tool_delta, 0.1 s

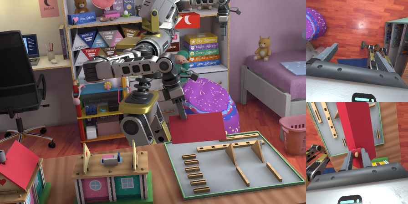R 76 552 1273, 24 97 3, 10 0 -100, 26. L 383 457 2157, 0 100 0, -24 0 -97, 110. Base. Camera 1608, -2 36 93, 100 6 0

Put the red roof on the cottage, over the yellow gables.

R461514463499499501474 L500500500
